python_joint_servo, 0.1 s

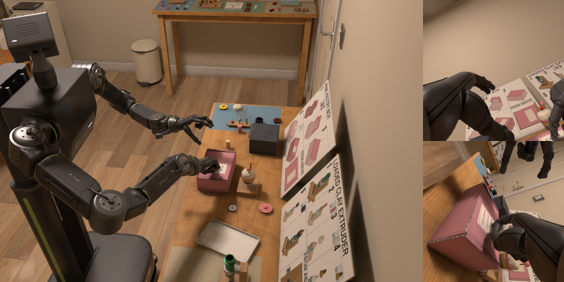R joints 67 29 -89 97 36 -33 9, 563 32 68, 49 6 -87, 28 93 22, 0, tips 27 66 79, 24 88 104, 5 34 54, -8 32 49, -18 32 46. L joints 1 42 -29 127 128 33 -81, 512 156 162, 83 -32 -46, -51 -11 -85, 77, tips 12 5 104, 20 -83 105, 6 -84 106, -8 -33 56, -18 -33 50. Torso joints 701. Base. Camera 737 -993 1029, -14 78 -61, 99 14 -4
right.servo_j([1.178, 0.506, -1.553, 1.692, 0.621, -0.582, 0.164])
right.gripper.move(0.000)
right.move_thumb(0.027, 0.066, 0.079)
right.move_index(0.024, 0.088, 0.104)
right.move_middle(0.005, 0.034, 0.054)
right.move_ring(-0.008, 0.032, 0.049)
right.move_little(-0.018, 0.032, 0.046)
left.servo_j([0.018, 0.741, -0.512, 2.210, 2.234, 0.576, -1.422])
left.gripper.move(0.077)
left.move_thumb(0.012, 0.005, 0.104)
left.move_index(0.020, -0.083, 0.105)
left.move_middle(0.006, -0.084, 0.106)
left.move_ring(-0.008, -0.033, 0.056)
left.move_little(-0.018, -0.033, 0.050)
torso.move(0.701)
base.move(0.000, 0.000, 0.000)

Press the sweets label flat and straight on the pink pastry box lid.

right.servo_j([1.170, 0.503, -1.553, 1.685, 0.615, -0.577, 0.162])
right.move_index(0.024, 0.091, 0.102)
right.move_middle(0.004, 0.034, 0.054)
left.servo_j([0.005, 0.844, -0.425, 2.214, 2.295, 0.537, -1.358])
left.gripper.move(0.081)
left.move_thumb(0.012, 0.010, 0.104)
left.move_index(0.020, -0.088, 0.105)
left.move_middle(0.006, -0.089, 0.105)
left.move_little(-0.018, -0.033, 0.049)
